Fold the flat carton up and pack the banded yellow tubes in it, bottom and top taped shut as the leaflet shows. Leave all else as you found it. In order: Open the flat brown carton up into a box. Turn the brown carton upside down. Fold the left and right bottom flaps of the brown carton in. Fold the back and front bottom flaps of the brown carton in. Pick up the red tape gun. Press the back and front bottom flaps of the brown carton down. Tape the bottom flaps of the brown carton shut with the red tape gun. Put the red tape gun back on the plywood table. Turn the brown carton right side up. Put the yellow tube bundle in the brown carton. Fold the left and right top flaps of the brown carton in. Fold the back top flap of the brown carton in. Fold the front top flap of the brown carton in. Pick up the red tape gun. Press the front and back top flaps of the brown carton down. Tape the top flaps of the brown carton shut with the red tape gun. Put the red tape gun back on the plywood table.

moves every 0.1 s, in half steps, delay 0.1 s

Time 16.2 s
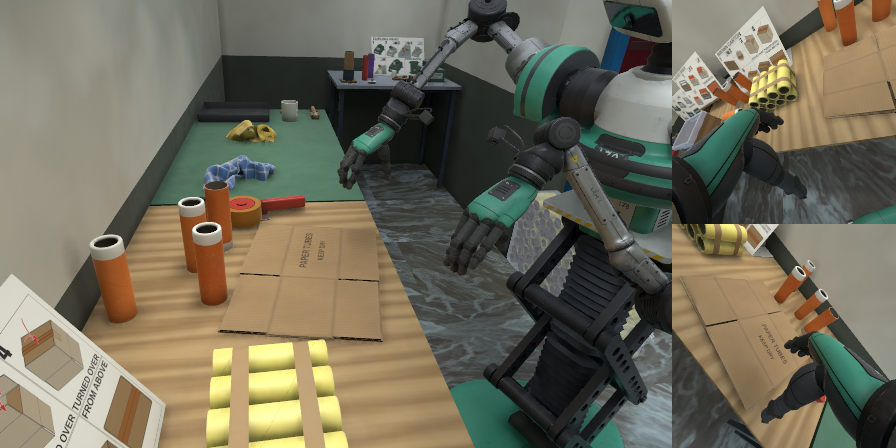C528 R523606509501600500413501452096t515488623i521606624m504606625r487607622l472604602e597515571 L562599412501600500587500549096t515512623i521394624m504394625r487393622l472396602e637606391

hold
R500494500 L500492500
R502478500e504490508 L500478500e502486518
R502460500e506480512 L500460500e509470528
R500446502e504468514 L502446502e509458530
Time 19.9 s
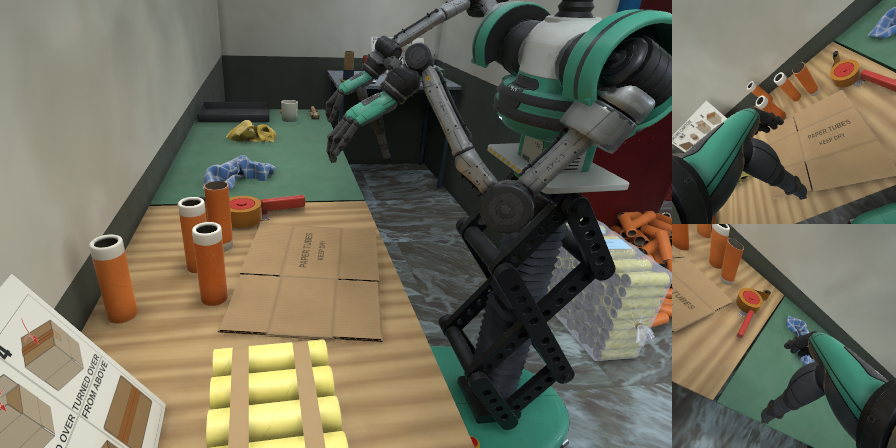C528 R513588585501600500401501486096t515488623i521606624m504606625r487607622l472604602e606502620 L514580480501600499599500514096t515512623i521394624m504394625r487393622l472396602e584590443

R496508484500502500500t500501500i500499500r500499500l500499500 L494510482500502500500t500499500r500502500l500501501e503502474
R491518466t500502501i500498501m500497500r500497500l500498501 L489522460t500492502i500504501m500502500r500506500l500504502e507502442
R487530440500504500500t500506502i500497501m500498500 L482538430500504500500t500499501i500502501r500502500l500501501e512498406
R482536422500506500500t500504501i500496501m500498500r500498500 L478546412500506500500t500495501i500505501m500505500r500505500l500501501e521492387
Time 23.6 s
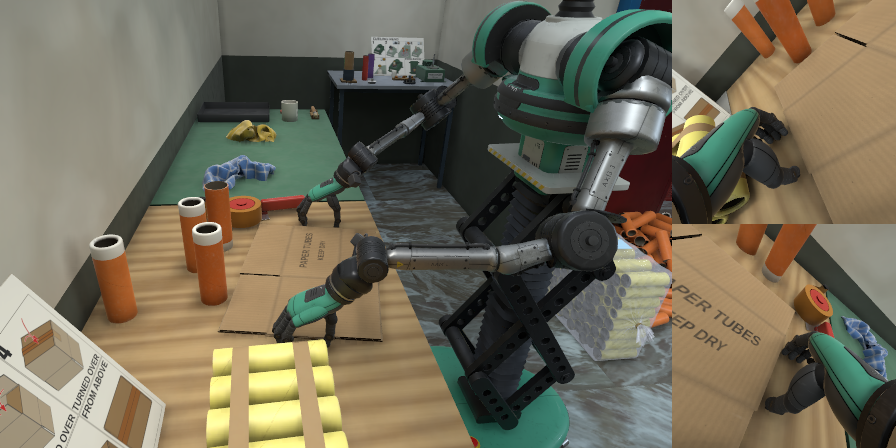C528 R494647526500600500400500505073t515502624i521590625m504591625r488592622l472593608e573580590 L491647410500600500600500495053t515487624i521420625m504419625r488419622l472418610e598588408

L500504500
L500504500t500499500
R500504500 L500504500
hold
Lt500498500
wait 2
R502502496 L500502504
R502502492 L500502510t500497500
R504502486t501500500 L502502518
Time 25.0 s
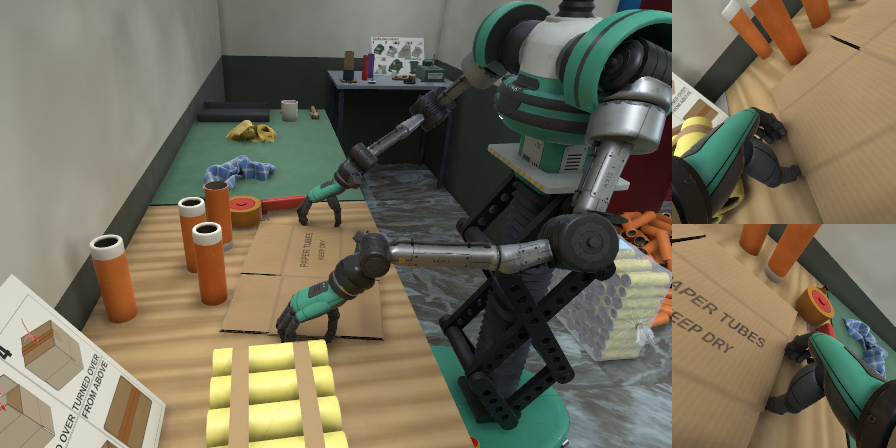C528 R494647525500600501400500504074t515503624i519591625m504592625r488592622l472593608e573581589 L493647413500600500600500497051t515485624i519419625m504419625r488419622l472418610e601590409

R525502523498488498500i503500501 L563502541502492500500t500502500i502502500
R525502523498488498500 L563502541502490498500
R525502523498486498500 L561504541500490498500
R525504523500486498500m500498500 L561504541502492498500i503502501
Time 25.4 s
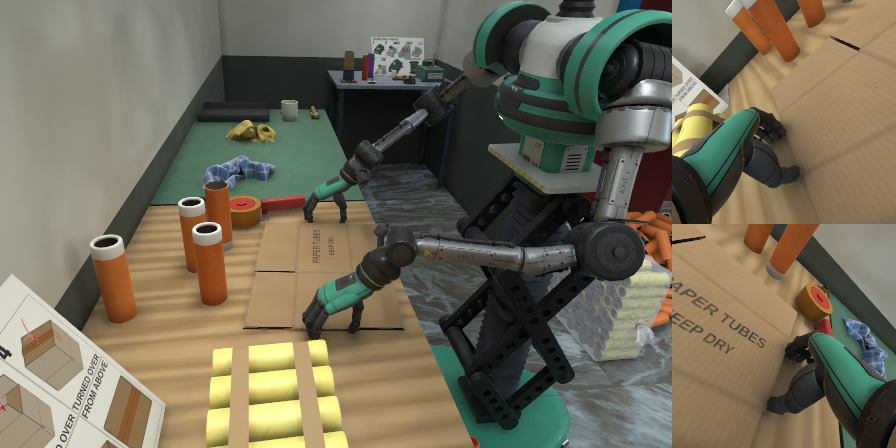C528 R498647530500600501400500498074t515503624i518592625m504591626r488592622l472593608e576578595 L506647420499600500600501505052t515486624i518419625m504419625r488419622l472418610e613594410

R525504523500488498500t500501500i504500500m500499500 L561502541502492498500
R522504516498490498500t500507500i503497500m500498499 L553502537502494498500t500501501i504503501
R520504508498490498500t501513500i502494500m500497499 L541504533502496498500
R514504494t501512500i502493501m500496500 L523504527i504503500
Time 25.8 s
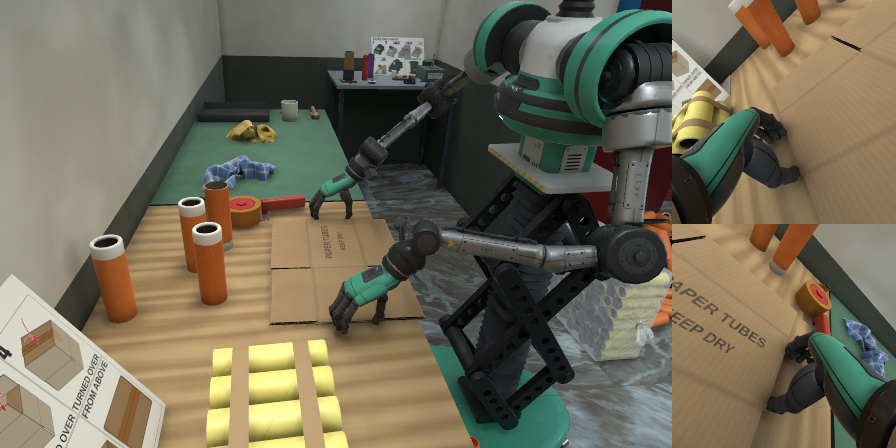C528 R503647536499600501400500491072t515505624i519592625m504591625r488592622l472593608e580574602 L517647426499600500599501512053t515487624i519419626m504419625r488419622l472418610e625596413

R508504482t500506500m500499500 L508506522t500499500
R504506478t501501500i504497500 L500506518510502500500i505503499
R503506476t502499500i504498500m500501500 L500506516520504502500t501499499i505503500
Rt502498500i505499500m500502500 L500504514530504503500t502499499
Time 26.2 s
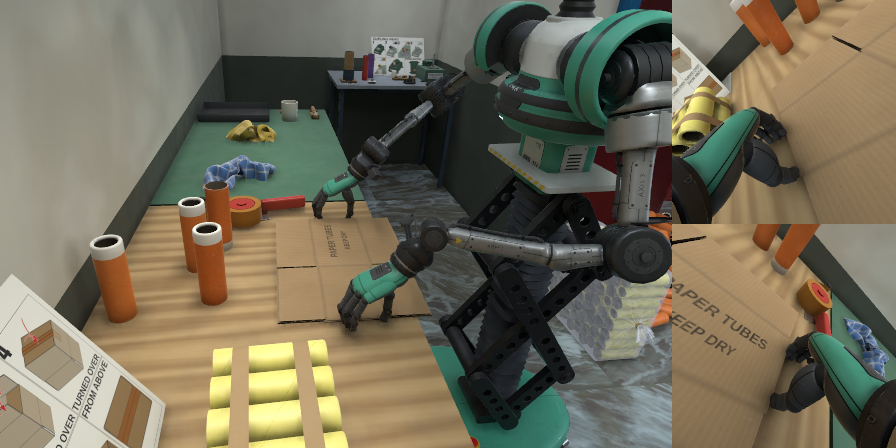C528 R504647536500600501401500490065t513509624i516589625m504588625r488592622l472593608e580573602 L520647428499600501599500514053t513487625i518420625m504419625r488419622l472418610e627596414

Rt503498501 L500502514534506505500i507502500
Rt503497501i505500501 L500502514538506505500t502500500m500500501
L500500516538506503500i508501500
R508504480t504497500 L500498516534506503500
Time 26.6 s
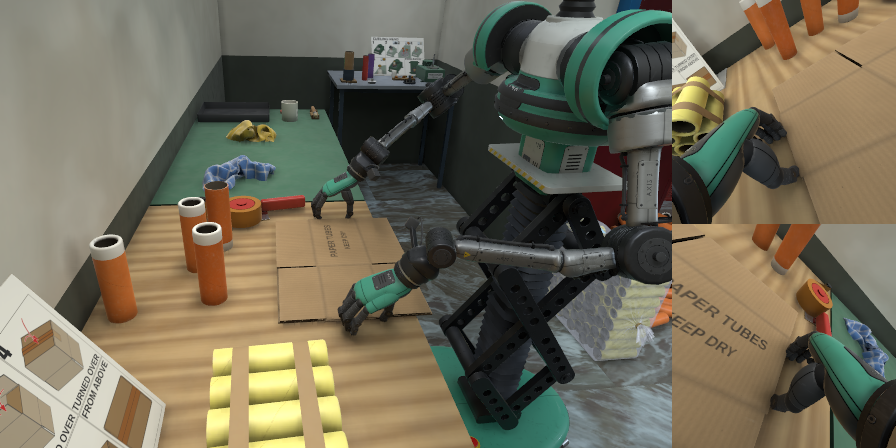C528 R503647536500600502400500490067t511508624i515590625m503589625r488592622l472593608e580574602 L520647427496598521599501515051t515487624i518420625m504420625r488419621l472418610e630594410

R508500480t504496500 L500500518528506503500
R508496480 L500502522
R508490478 L503504524510506500500i508502501r500499501
R506484478
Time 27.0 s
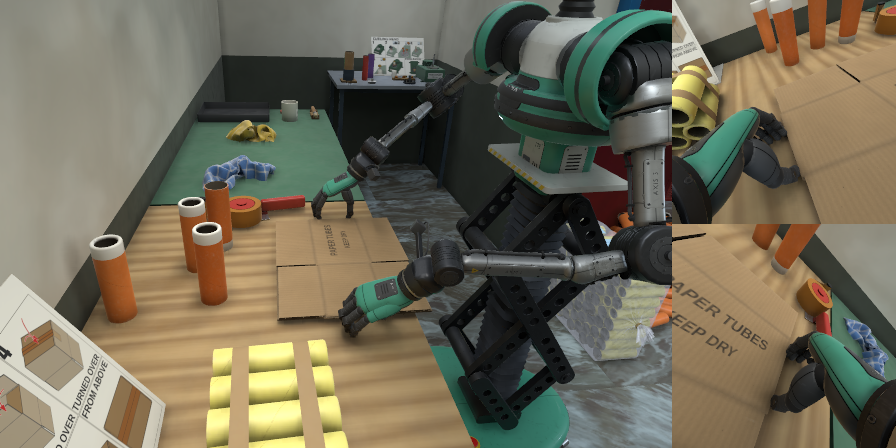C528 R504647536500600502400501490068t511507624i515591625m503590625r488592622l472593608e580574602 L520646426493593536599501515052t516487624i519420625m504420625r488420621l472418610e631593407

R505482476 Lt499500500i509501501
R505482474
R505482474m501501500
R505484474 Li509501500r499499501
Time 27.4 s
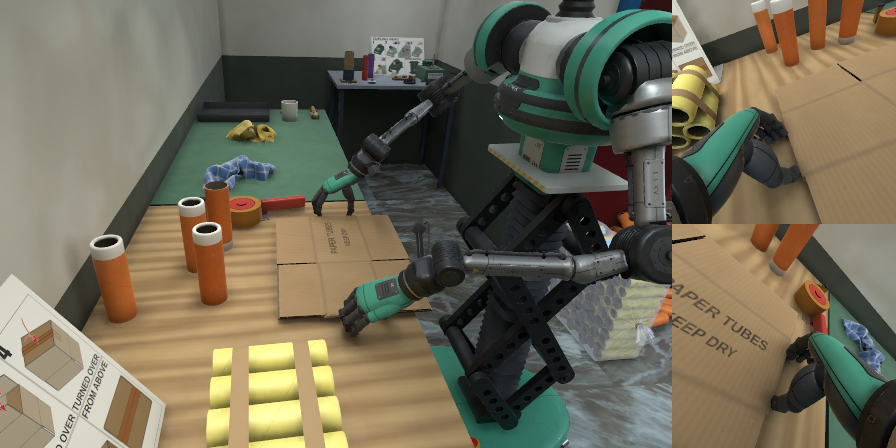C528 R504644536500600502400500491068t510507624i514590625m503589625r488592622l472593608e580573603 L520646427493593536599501515052t515487624i520420625m504420625r488419621l472418610e631593407

R505488474 L501504524
Rt505497500
hold
Li508500501
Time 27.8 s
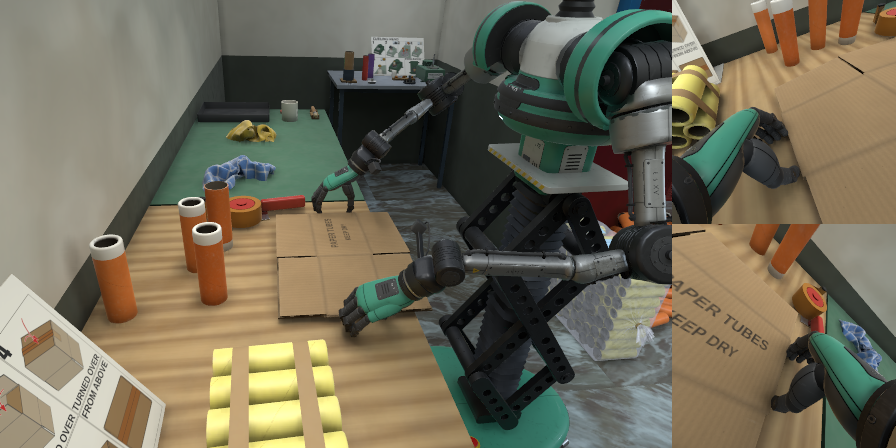C528 R504642536500600502400500491069t510507624i514590625m503590625r488592622l472593608e580572603 L520646427493593536599501516051t515487624i521421625m504420625r488419622l472418610e631593407

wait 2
R507492474 L501506524508508498500i509499500
R507484472
R507476470 L500504522510508500500r499498500
R507470470 L500504522514506500500
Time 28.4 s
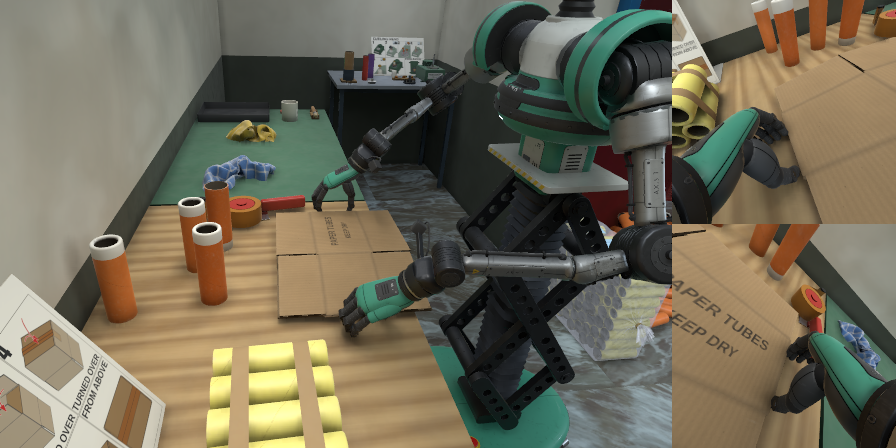C528 R504640536500600502400500491069t510507624i514590625m503590625r488592622l472593608e580572603 L520646426493593537599501515052t515487624i521420625m504420625r488419622l472418610e631593407

R507466468 L500504522516506500500i508499500
R507464468498492498500 L500502522516508500500
R507460466500492498500e482492496 L500500520520508502500r499499500
R507456464502494498500 L500498518524508503500
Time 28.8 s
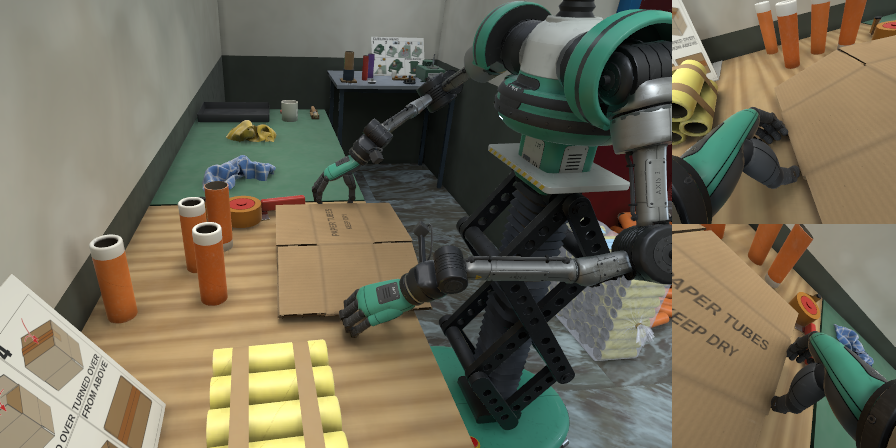C528 R504633534500600503400500490069t510507624i514591625m503590625r488592622l472593608e579570604 L520645426492589544599501516052t515487624i521419625m504420625r487418621l472418610e631592406

R509452462504494500500 L500496518526508503500
R509450460506494500500 L498496516528508503500i507499501
R509450456508494498500 L498496518526508503500
R511452454508494498500 L498496518524506503500r501501500
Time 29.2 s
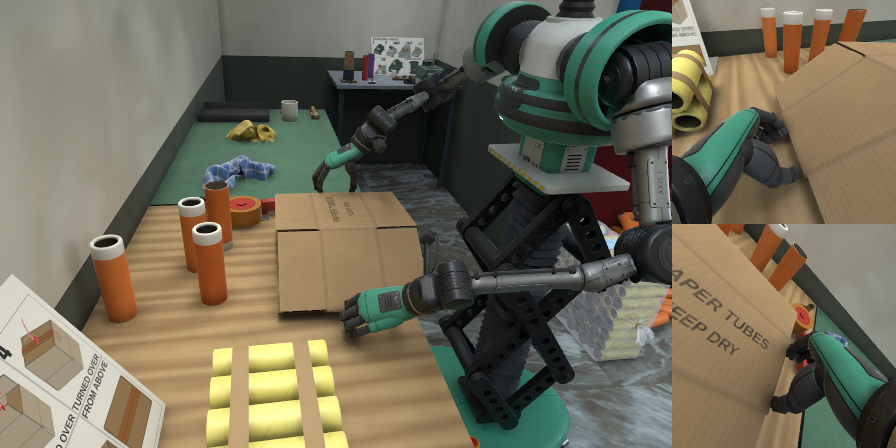C528 R504623529498600507400499490069t510506624i515590625m503590625r488592622l472593608e575569603 L520644426491581558599501515052t515487624i523420625m504420625r487418621l472418610e632591405

R509462460508494498500 L498498520518506502500
R507474470 L498498520514506502500i505499501
R508488480502494498500
Li503499501
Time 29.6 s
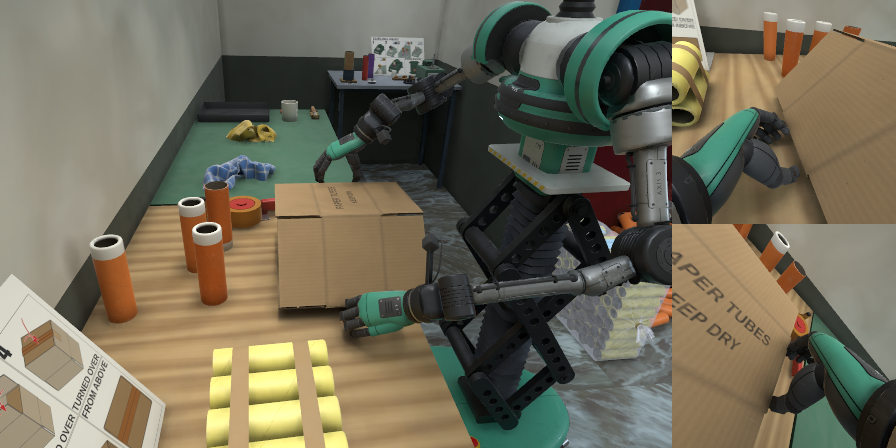C528 R505615524498599512401499489071t513505624i517591625m504590625r488592622l472593608e570571598 L520644428490574567599500515052t515487624i525420626m504420625r488419621l472418610e631592406

Ri504499500 Li502499500
Li501499500
R504504494 L498500512502504500500
R504498486 L498500512506504500500
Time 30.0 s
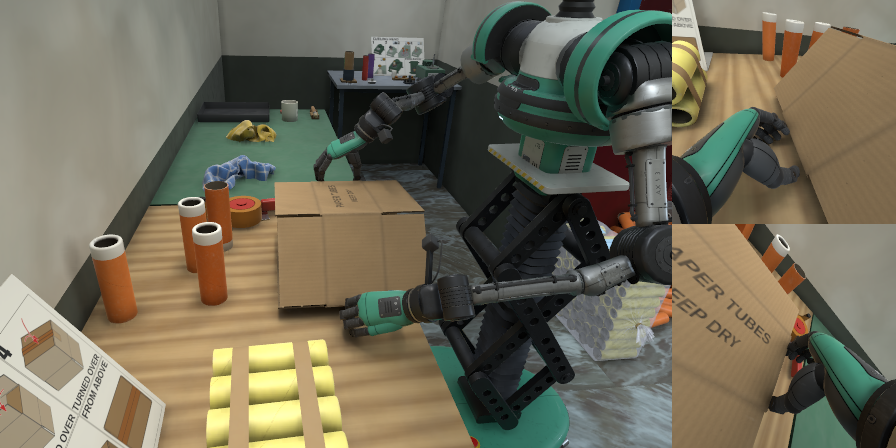C528 R505614524498599513401499489072t514504624i518591625m504590625r488592622l472593608e570571597 L520643428490574567599501514052t515487624i524420626m504420625r488419621l472418610e631592406

R505488476502498498500 L498498512508504500500i501499500
R507478464 L498498514512504502500
R509472456 L498498516516504504500i501498500
R511474448 L498496516520502504500i501498500
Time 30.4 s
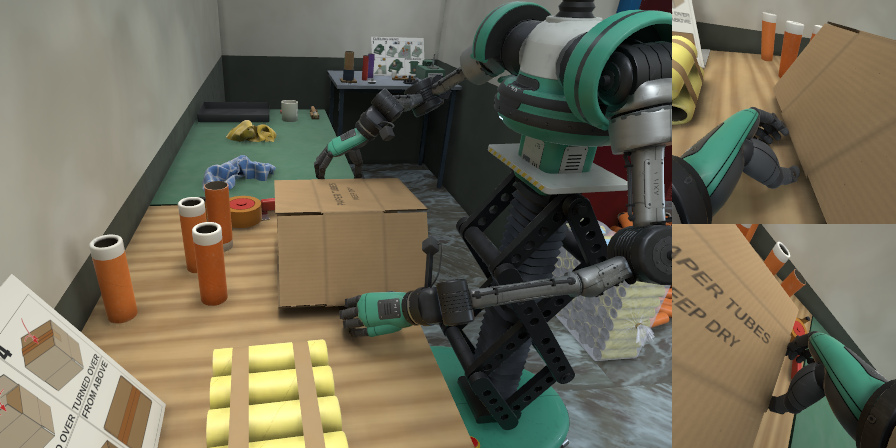C528 R506610519497599513401499489072t514504624i518591625m504590625r488592622l472593608e568572594 L520643429490569572599500514052t515487624i523420626m504420625r488419621l473417610e630592407

R511478444498498496500 L498494516522502504500
R511484440494498496500e475508459 L498492518524504503500i500499500l500500499
R509488440488498496500t500499500i502500500 L496492514524502503500
R509494448488498496500 L496494512520502504500
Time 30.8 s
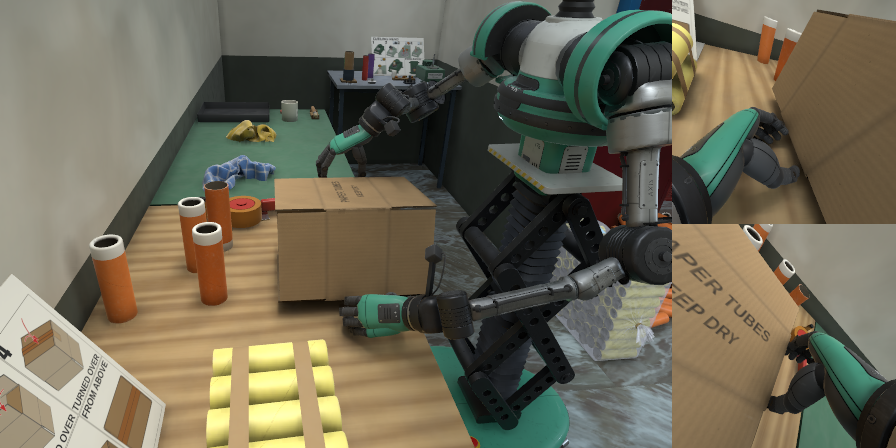C528 R507606508498599510401500489072t515504624i520591625m504590625r488592622l472593608e563574586 L520642432489557581599500513052t515487624i522419626m504420625r488419621l473418609e629594410

R507498462490498496500 L498496510514502502500
R506500478494498498500i502499501 L498496508508502502500i501500500
R502502492 Li501500499l500500501
Ri502498501
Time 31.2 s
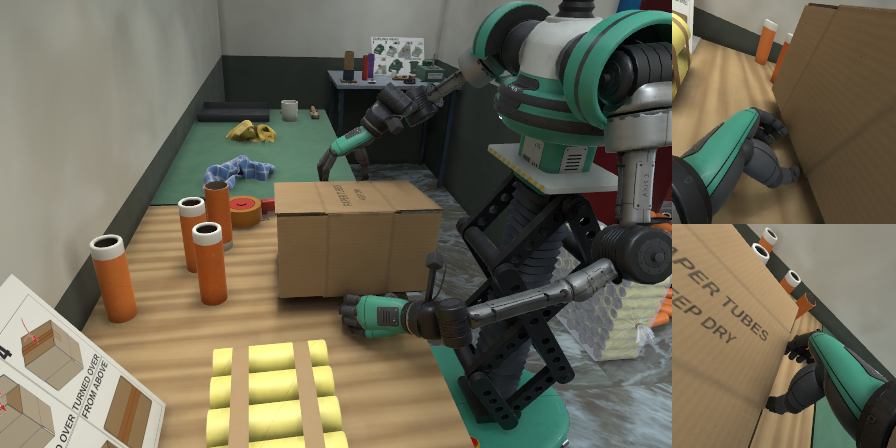C528 R508605501500600504401500488073t515503624i521592625m504590625r488592622l472593608e561576581 L520641433489550586599500513052t515487624i521419625m504420625r488419621l473417609e627595412

hold
R502502498i501498500
R502502492492498498500i501498500 L500498502504500500500
R504502484484498496500 L500498504508500502500i500500501
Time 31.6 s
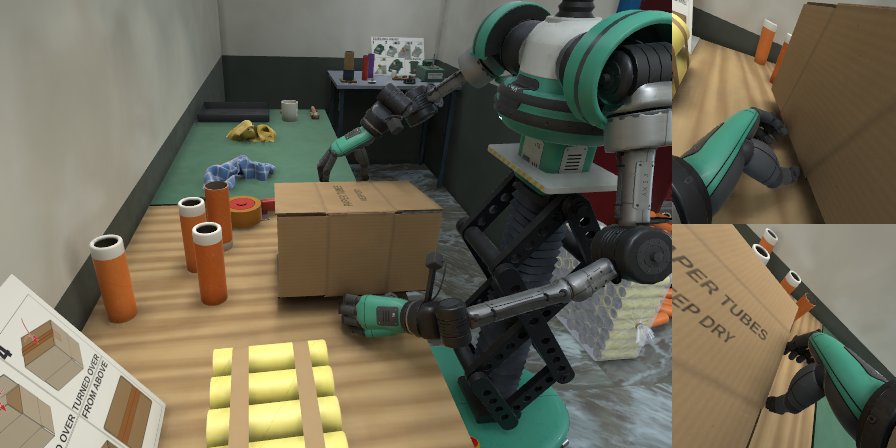C528 R508605500500600503401500488072t515503624i522591626m504590625r488592622l472593608e561576581 L520641433489550586599500513052t515487624i521419624m504420625r488419621l473417610e627595412

R505504476474500497500i500498500 L500496504512502502500
R505504468468500497500 L498496506514502504500
R505506464464500495500i500499500 L498496506514500504500
R505510462462500495500 L500496506514500502500
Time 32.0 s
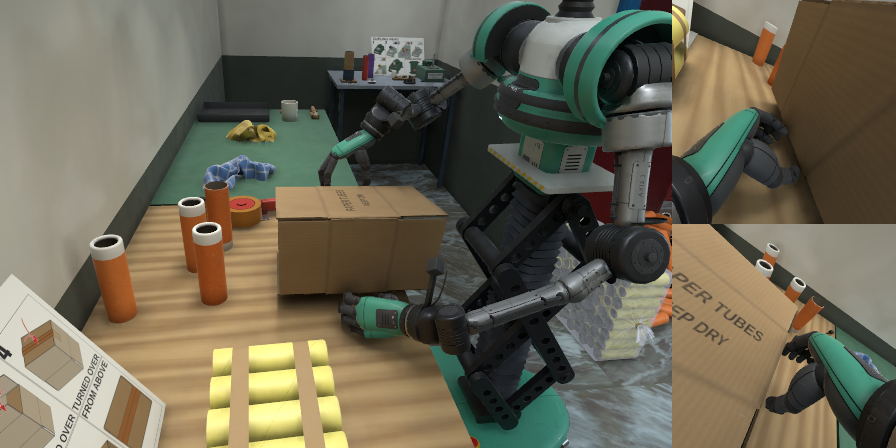C528 R509606494502599484401500488071t515503624i521589626m504590625r488592622l472593608e564578582 L519640434488542590599500513052t515487624i521419625m504420625r488419621l473417610e626596414

R507516458462500495500i501501500 L500496504512500502500i501500500
R507520454462498495500 L500498504512500502500
R507522452464498495500 L500500504510500502500
R507524456466500497500 L500498502508500502500
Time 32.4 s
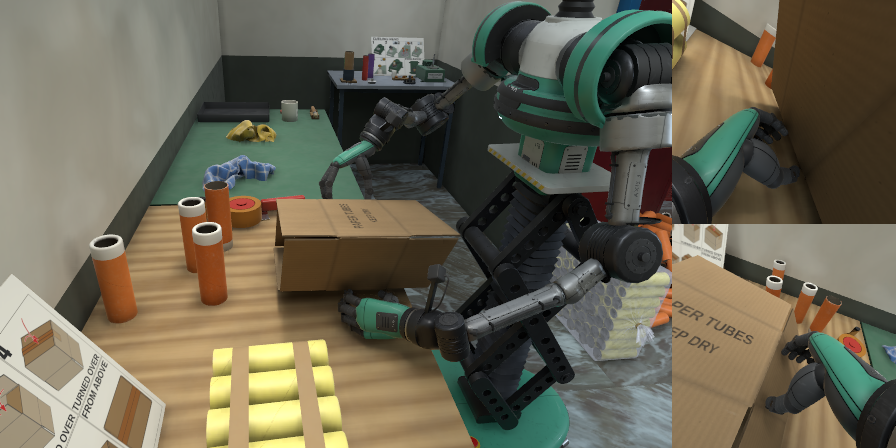C528 R511609484506591458401501487072t515503624i521590625m504590625r488592622l472593608e570583583 L520640435488533594599500513052t515487624i521420625m504420625r488419621l473417610e624597416

R507524460472500497500 L500498502
R505524466478500496500e516514492
R507518472484500496500i501499500e510508494
R508518480490498498500t502500500i501499500 Li503500501
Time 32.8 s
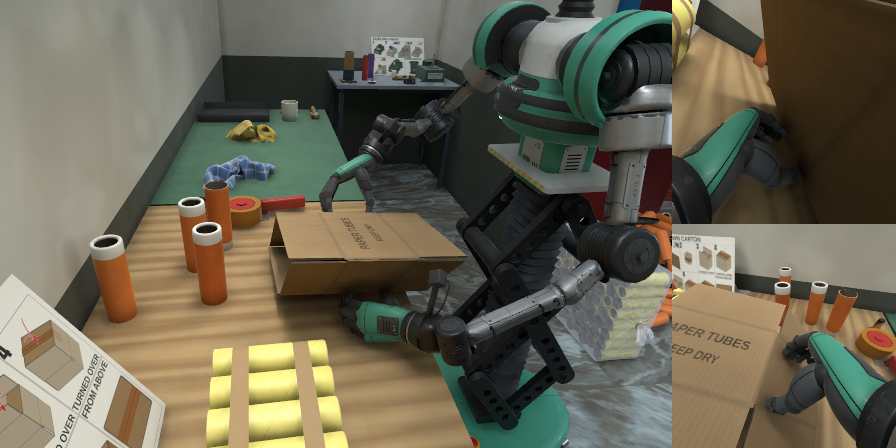C528 R511612477507581442401500488073t513503624i520591625m504590625r488592622l472593608e575586581 L520640434487532594599499514052t514487624i517419625m504420625r488419621l473417610e624597416

R508516484
R508516488498498498500i502499501 Lt503501501i505502501
Rt504501501i503499501 Li506502501l499500499
Rt505501501 Lt504502501i507503501
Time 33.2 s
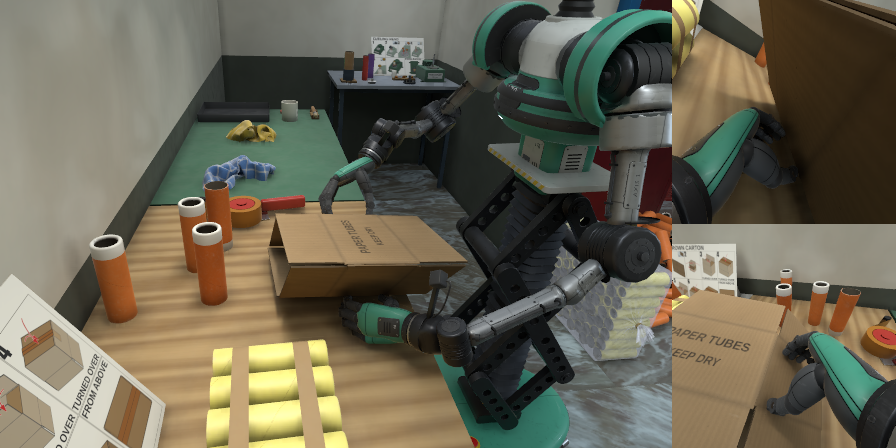C528 R511613476507579439401499488073t512502624i519591625m504590625r488592622l472593608e576587581 L520641433486532594599499515052t512486624i516418625m504419626r488419621l474417610e624597416

L496490518502506504500t505502501
Rt506501500i503499500 Lt505502500i508503500l498499500
Lt506502500i508503500l498500500
Ri504500501 Li508503500
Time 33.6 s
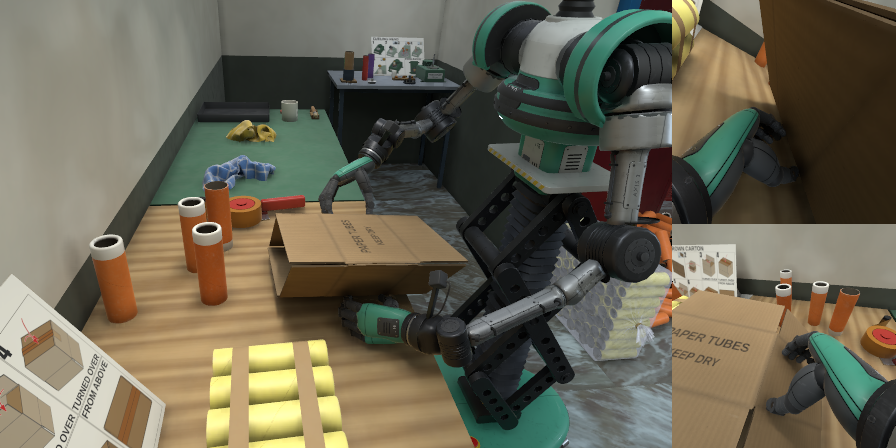C528 R511613476507579439401499488074t513502624i520590625m504590625r488592622l472593608e576587582 L520641433486532594599499515052t513486625i518419625m504420626r488419621l473418609e624597416

Rt506502501 Li508503501l498499500
R510512488t507503501 L498492520t505501500i508503501l498500501
R508508498494498496500 L498492520494506502500i509503501
R506504512486498496500 L498494522484506500500l498499501
